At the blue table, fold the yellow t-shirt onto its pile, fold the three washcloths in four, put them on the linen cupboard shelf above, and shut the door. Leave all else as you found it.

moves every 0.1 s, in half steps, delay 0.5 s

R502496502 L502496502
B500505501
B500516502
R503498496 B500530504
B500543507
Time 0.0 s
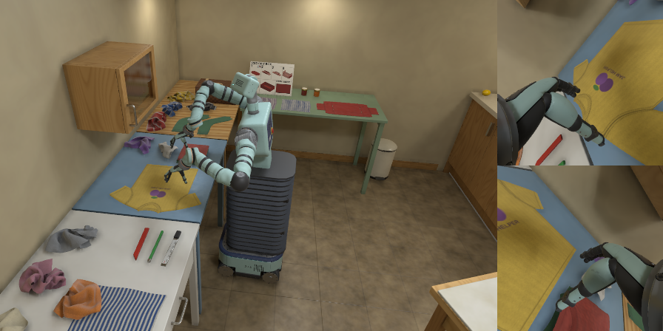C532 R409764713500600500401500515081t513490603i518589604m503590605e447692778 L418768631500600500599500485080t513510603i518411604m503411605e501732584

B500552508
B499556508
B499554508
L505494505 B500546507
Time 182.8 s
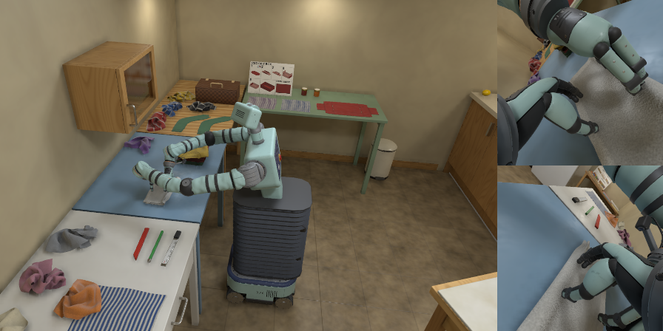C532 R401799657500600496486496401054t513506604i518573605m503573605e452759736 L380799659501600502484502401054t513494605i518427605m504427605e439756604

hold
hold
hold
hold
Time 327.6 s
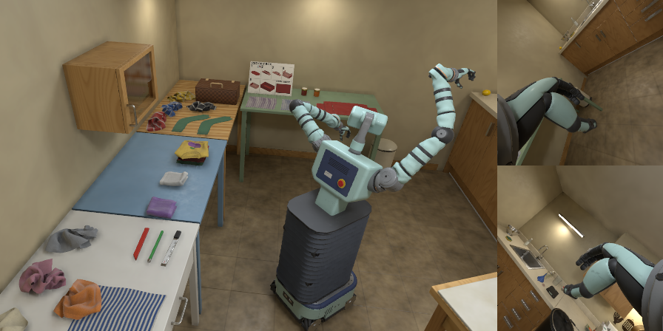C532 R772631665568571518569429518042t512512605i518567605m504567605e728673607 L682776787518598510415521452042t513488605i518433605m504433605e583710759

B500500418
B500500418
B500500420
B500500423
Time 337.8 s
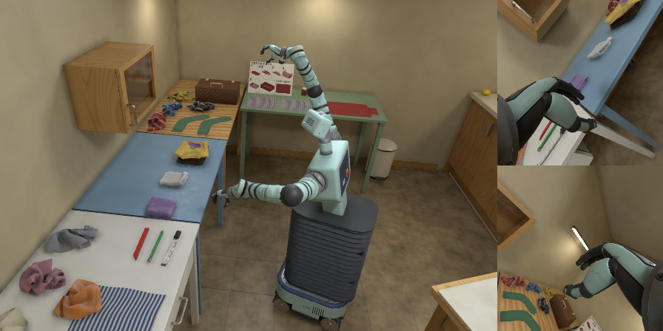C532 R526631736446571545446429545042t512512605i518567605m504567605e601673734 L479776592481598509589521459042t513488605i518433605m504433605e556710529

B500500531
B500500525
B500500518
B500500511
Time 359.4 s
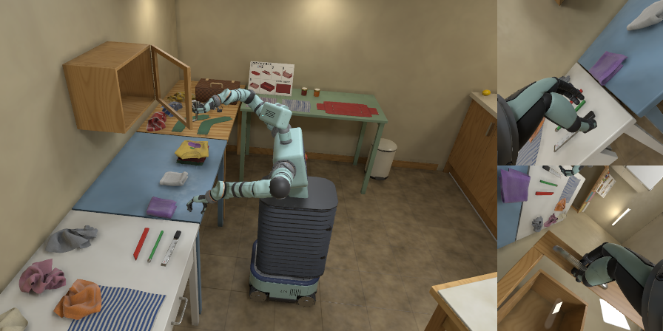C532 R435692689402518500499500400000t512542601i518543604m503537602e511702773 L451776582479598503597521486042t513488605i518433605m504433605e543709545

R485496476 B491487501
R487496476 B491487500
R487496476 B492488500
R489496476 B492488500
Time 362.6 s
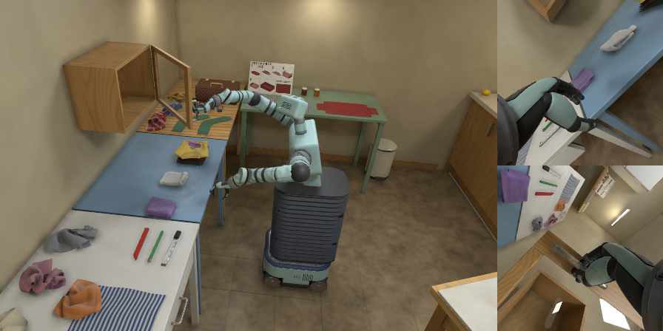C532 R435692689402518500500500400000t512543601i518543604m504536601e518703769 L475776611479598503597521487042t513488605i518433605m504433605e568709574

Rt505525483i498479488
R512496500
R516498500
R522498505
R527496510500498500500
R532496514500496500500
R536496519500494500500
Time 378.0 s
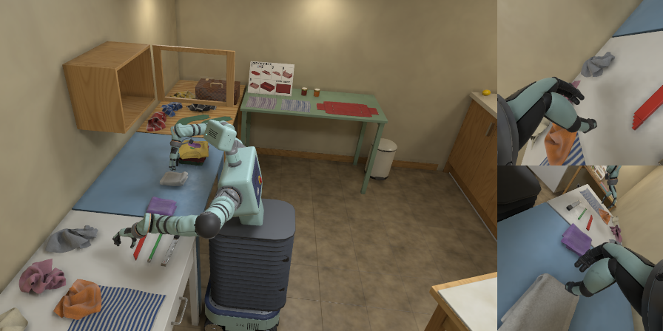C532 R409773672500600503476503403032t513517604i518561606m504562605e465745739 L382775521479598503597521486042t513488605i518433605m504433605e474709483

R498502500
R496506497502498500500
R494514497504498499500
R490522497506498499500
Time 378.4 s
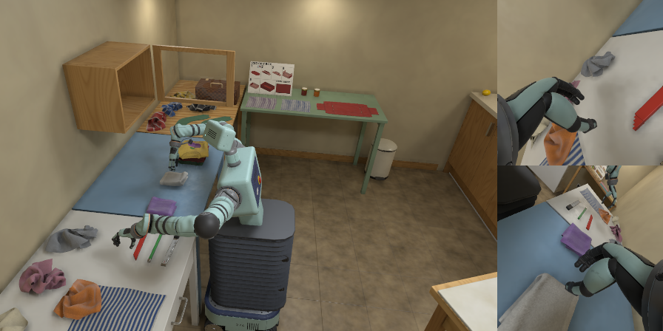C532 R408773671501600503476503403032t513517604i518561606m504562605e465745739 L382775521479598503597521486042t513488605i518433605m504433605e474710483

R488528496508496499500
R486530496508496499500
R486530496508496499500
R490532497510496499500
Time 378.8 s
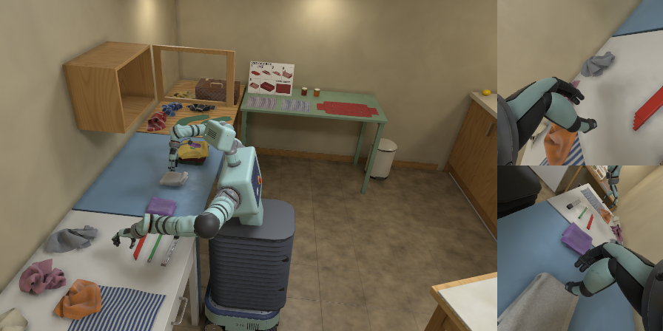C532 R407774671501600504477504403032t513517604i518561606m504562605e464746738 L382776521479598503597521486042t513488605i518433605m504433605e474710483

R490532497510496499500
R492532497508496499500
R494532497508496499500
R496532499508498499500
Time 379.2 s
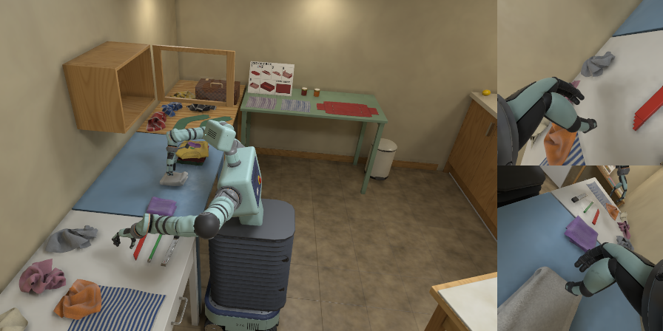C532 R404781671502599510479510403032t513517604i518561606m504562605e460749736 L382776521479598503597521486042t513488605i518433605m504433605e474710483

R496532499506498499500
R498532500506498499500
R498532500
R500528500504498501500
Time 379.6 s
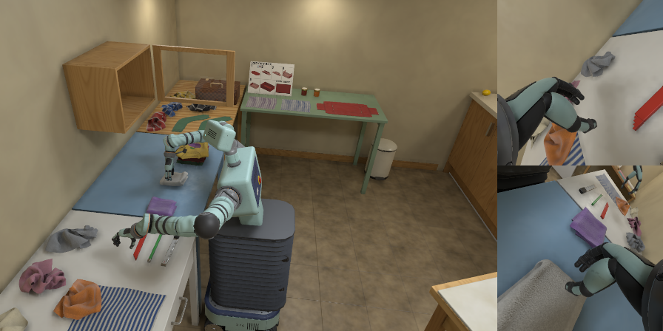C532 R402789670503599517483517403032t513517604i518561606m504562605e456753733 L382776521479598503597521486042t513488605i518433605m504433605e474710483

R502520498
R502510500
R502502500502500500500
hold
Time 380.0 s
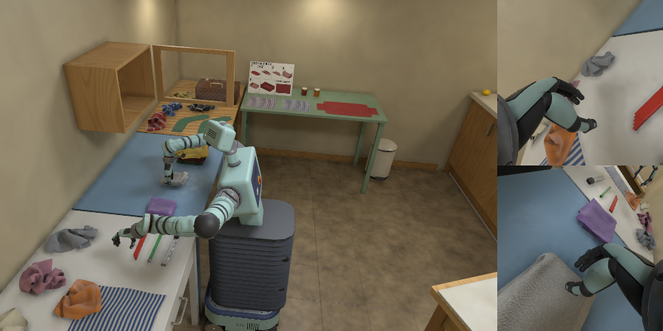C532 R401797670504597522484522404032t513517604i518561606m504562605e454756731 L382776521479598503597521486042t513488605i518433605m504433605e474710483

hold
hold
R502500502
hold
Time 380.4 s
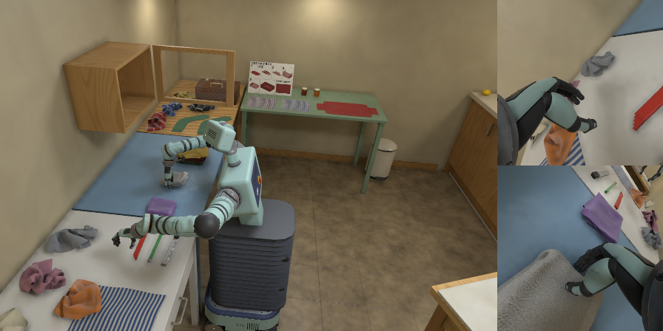C532 R401801670504597524485524404032t513517604i518561606m504562605e454759731 L382775521479598503597521486042t513488605i518433605m504433605e474710483

R502502502
R502504502t500500501
hold
R502502502i499501500
Rt500499500
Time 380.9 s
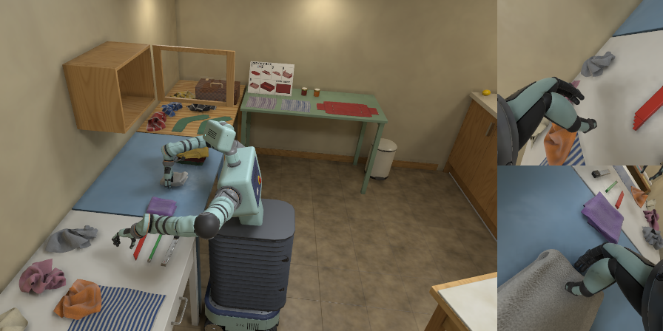C532 R401801670504597524485525404032t513517604i518561606m504562605e454759730 L382776521479598503597521486042t513488605i518433605m504433605e474710483

hold
hold
Ri500501500
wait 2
R501500504t500505500i500496500m500495500
R503500506
R503502508t500505500i500495500m500495500
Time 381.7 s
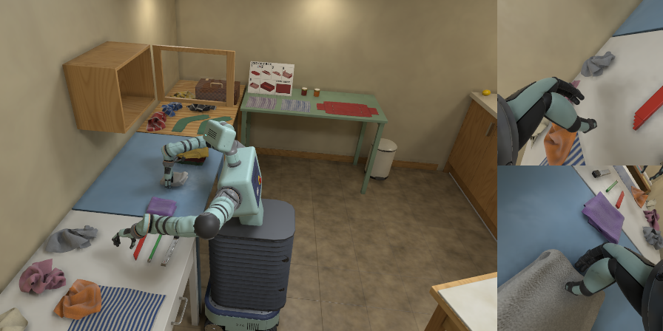C532 R401802670504597524485525404031t513517605i518561605m504562605e454759730 L382776521479598503597521486042t513488605i518433605m504433605e474710483

R503500506t500505500i500495500m500495500
R503500506t500505500i500495500m500495500
R501502506i500495500m500495500
R501502506t500505500i500495500m500494500
R503502508t500505500i500494500m500494500
R503502508t500506500i500494500m500494500
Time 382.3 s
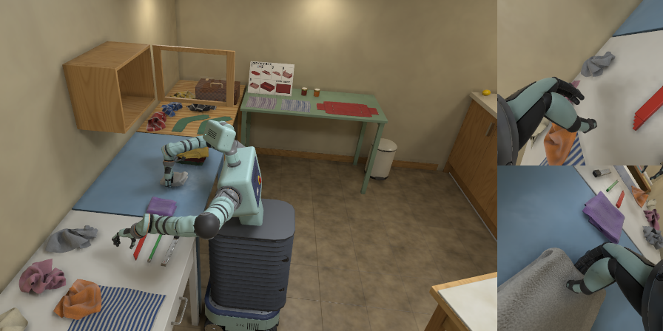C532 R401802671504597524485525404022t513521605i518556605m504556605e454759731 L382776521479598503597521486042t513488605i518433605m504433605e474710483

R503502508t500501499i500492499m500493499
R503504508i500491499m500492499
R503504508i500491499m500492499
Ri500491498m500492499
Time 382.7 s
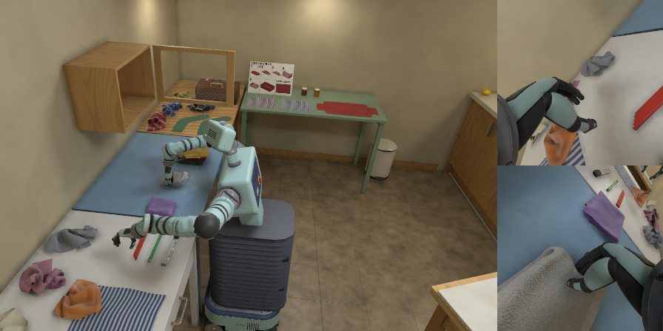C532 R401802672504597525485525404015t513524605i518552606m504551606e455759731 L382776521479598503597521486042t513488605i518433605m504433605e474710483

Rt500510498i499493498m500496498
Rt502525492i498484493m501492495
Rt504538483i497477487m501488492
Rt505541479i497474484m501487491
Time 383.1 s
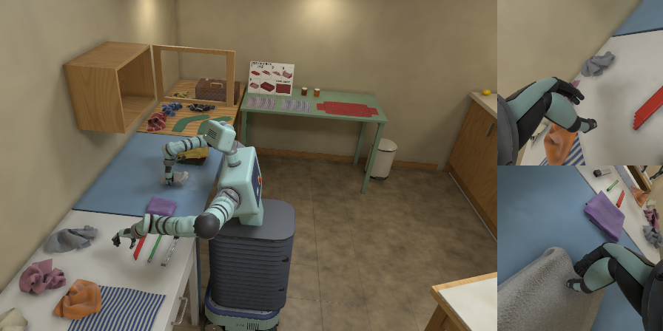C532 R401802673503597525485525404012t513522605i518546607m503546607e455759732 L382776521479598503597521486042t513488605i518433605m504433605e474710483

Ri498475485
Rm501487492
Rt505540479
Ri496474484m501486492
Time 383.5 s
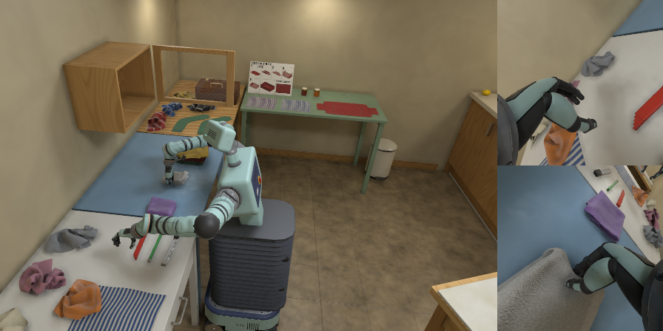C532 R401802673503597525485525404007t513522605i517542605m504542606e456758732 L382776521479598503597521486042t513488605i518433605m504433605e474710483

Rt505540479m502486492
R502500500498500500500
R502496502
R504488503496500499500t505541479m502486491
R503474504494500501500
R503460508494500501500
R502450512492500501500i495473484
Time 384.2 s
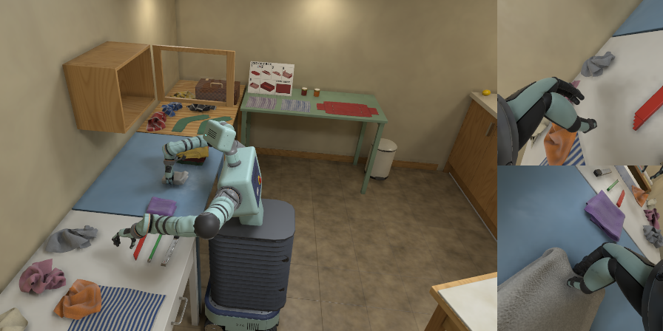C532 R401802673503597525485525404005t513524604i518542605m503541606e456758732 L382775521479598503597521486042t513488605i518433605m504433605e474710483

R504442517490500501500m502485491
R503438523488502502500i495472483
R500438528488506502500t505541478
R499440534486508502500
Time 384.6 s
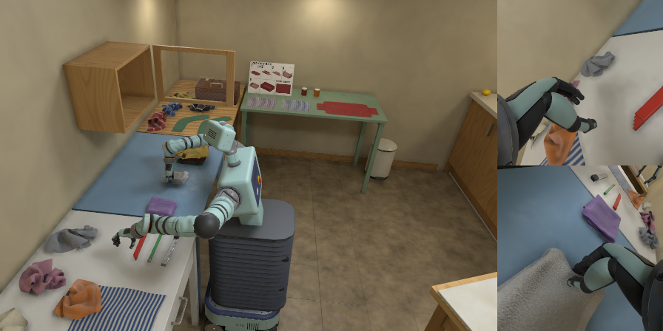C532 R401798674503598522485522404004t513525605i518542605m503541606e457757733 L382776521479598503597521486042t513488605i518433605m504433605e474710483

R497442536486508502500
R494448527486508502500
R492454517488510502500
R491462509487516504500m502484490
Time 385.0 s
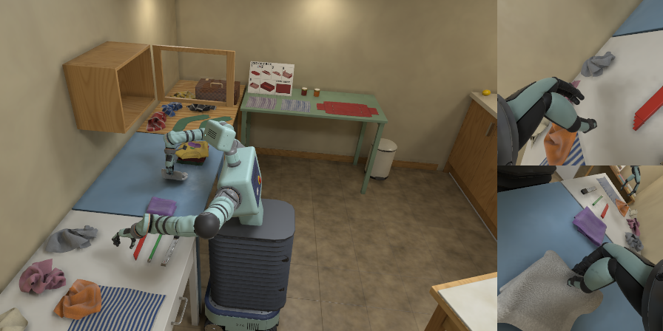C532 R401786678502599514484514402004t513525605i518542605m503541606e460751736 L382775521479598503597521486042t513488605i518433605m504433605e474709483

R489466507487518504500
R489468505487518504500
R489470505489520505500
R487474504489520505500
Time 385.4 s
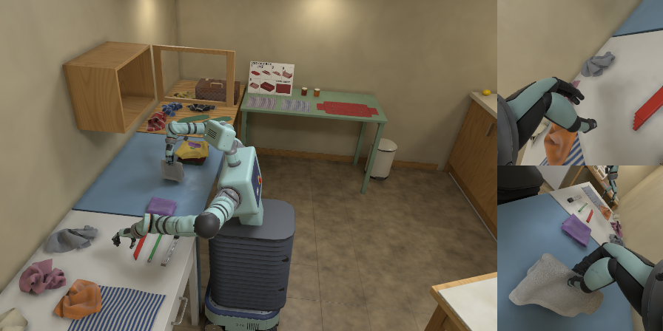C532 R400774684501600503478503403003t513525605i518542605m503541606e465745739 L382775521479598503597521486042t513488605i518433605m504433605e474710483

R487478504487518504500
R487484504489516505500
R490488503491514505500
R494492501494510503500
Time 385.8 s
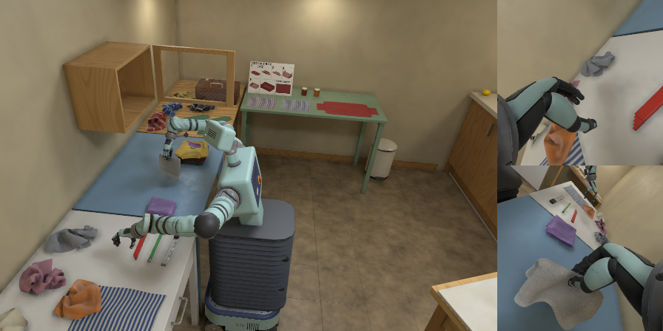C532 R397767685498600494465493407003t512526604i518542605m503541607e467743740 L382775521479598503597521486042t513488605i518433605m504433605e474710483

R498494502498506502500
hold
hold
hold
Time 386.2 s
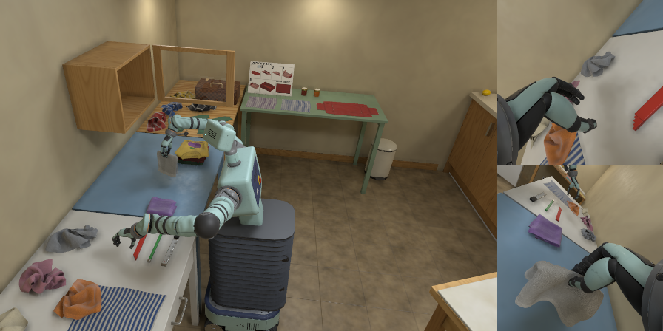C532 R394763686493599486453485413003t511526604i518541605m503542607e470742741 L382775521479598503597521486042t513488605i518433605m504433605e474710483

R502498500
hold
hold
hold
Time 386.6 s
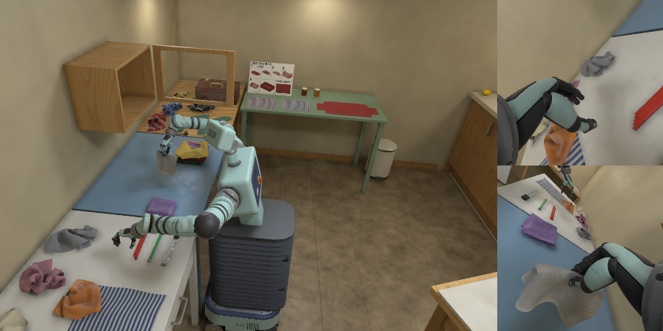C532 R393762686492598485450482415003t511526604i518541605m503542607e471742741 L382775521479598503597521486042t513488605i518433605m504433605e474710483

hold
hold
hold
hold
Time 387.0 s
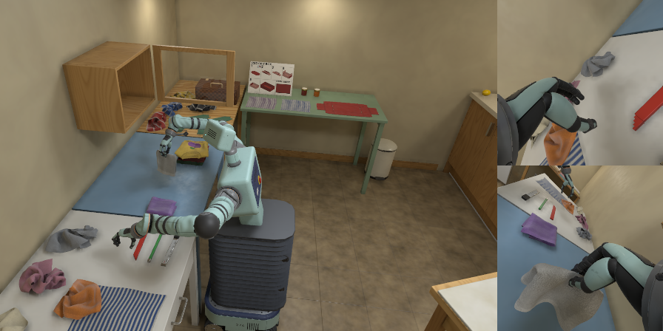C532 R392762686492598485450483415003t511526604i518541605m503542607e471742741 L382775521479598503597521486042t513488605i518433605m504433605e474710483

hold
hold
hold
hold
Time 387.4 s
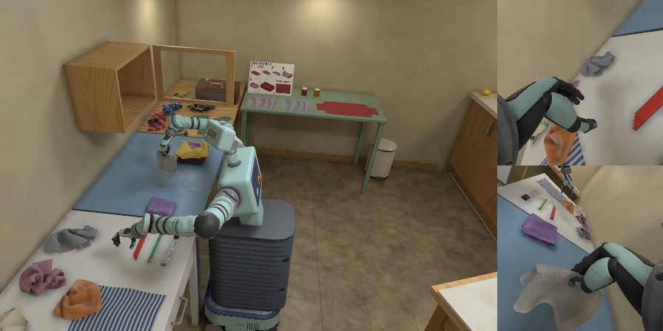C532 R393762686492598485450483415003t511526604i518541605m503542607e471742741 L382775521479598503597521486042t513488605i518433605m504433605e474710483

hold
hold
hold
hold
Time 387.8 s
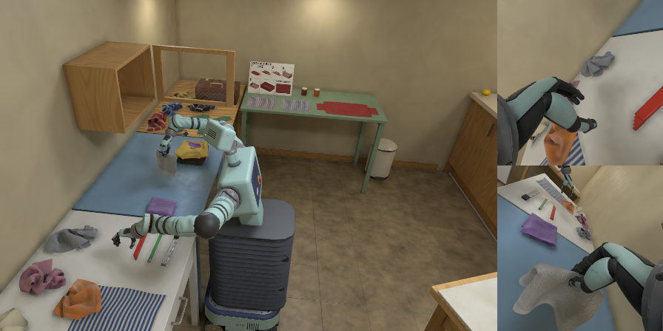C532 R393762686492598485450483415003t511526604i518541605m503542607e471742741 L382775521479598503597521486042t513488605i518433605m504433605e474710483

hold
hold
hold
R502496498498502502500
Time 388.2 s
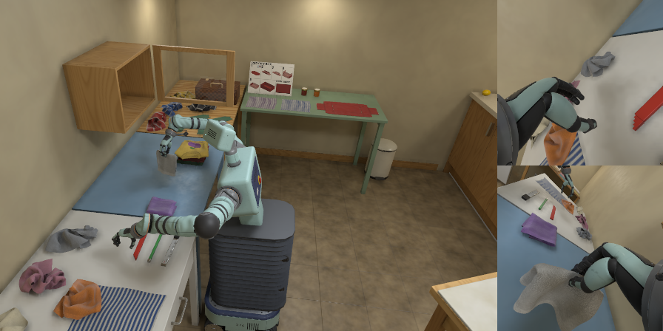C532 R393762686492598485450483415003t511526604i518541605m503542607e471742741 L382775521479598503597521486042t513488605i518433605m504433605e474710483

R500496498
R498498498498504502500
R496498497497508504500
R494496497495510505500
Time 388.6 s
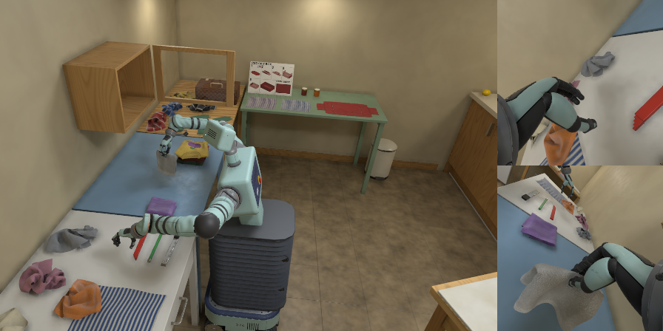C532 R393762686492598485450483415003t511526604i518541605m503542607e471742741 L382775521479598503597521486042t513488605i518433605m504433605e474710483

R492496497493512505500
R490496497493514507500
R489494494493516509500
R489492494490520511500
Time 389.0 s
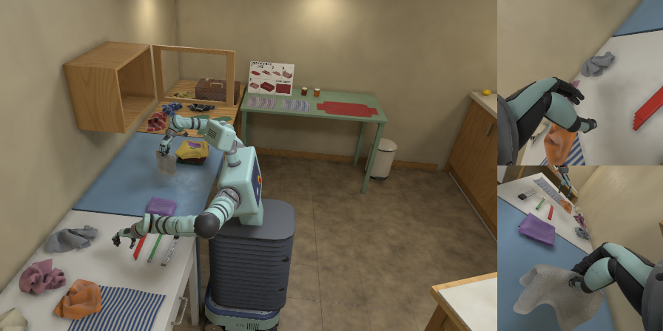C532 R392762685490598483448481417003t511526604i518541605m503542607e471742741 L382775521479598503597521486042t513488605i518433605m504433605e474710483

R486490496490522513500
R486488498490524513500
R488488498488524513500
R488486498488524513500
